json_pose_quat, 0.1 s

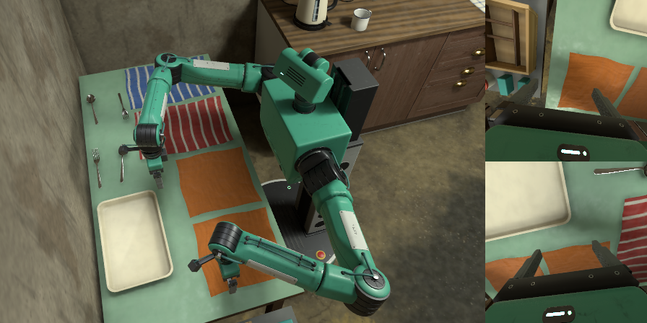R 584 -13 959, 0 0 -100, -4 -100 0, 102. L 460 426 1005, 0 0 -100, 0 -100 0, 110. Base. Camera 577 858 2139, -20 -56 -80, -95 31 2
{"right": {"position": [0.584, -0.013, 0.959], "rotation": [0.001, 1.000, -0.019, -0.001], "gripper": 0.102}, "left": {"position": [0.460, 0.426, 1.005], "rotation": [0.001, 1.000, 0.000, -0.001], "gripper": 0.110}, "base": [0.000, 0.000, 0.000]}

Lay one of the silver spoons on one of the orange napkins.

{"right": {"position": [0.600, -0.037, 0.960], "rotation": [0.002, 0.997, -0.071, -0.001], "gripper": 0.097}, "left": {"position": [0.460, 0.425, 1.005], "rotation": [0.000, 1.000, 0.000, -0.001]}}
